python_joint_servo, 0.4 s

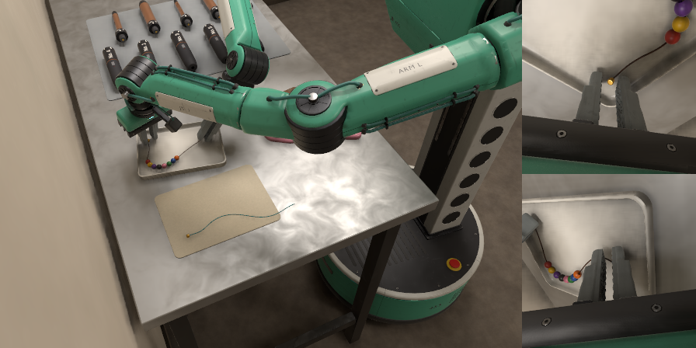R joints 83 23 -104 104 -136 75 8, 625 -42 24, 55 -2 -84, -83 10 -55, 8. L joints 76 -2 -82 44 81 -73 -23, 753 -82 23, 8 -24 -97, 92 39 -2, 16. Torso joints 641. Base. Camera 716 741 789, -18 -62 -76, -95 31 -3
right.servo_j([1.441, 0.402, -1.813, 1.808, -2.365, 1.312, 0.134])
right.gripper.move(0.008)
left.servo_j([1.330, -0.028, -1.425, 0.774, 1.412, -1.268, -0.396])
left.gripper.move(0.016)
torso.move(0.641)
base.move(0.000, 0.000, 0.000)

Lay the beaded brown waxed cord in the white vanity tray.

right.servo_j([1.454, 0.405, -1.804, 1.817, -2.351, 1.323, 0.129])
right.gripper.move(0.009)
left.servo_j([1.343, -0.018, -1.416, 0.793, 1.413, -1.286, -0.387])
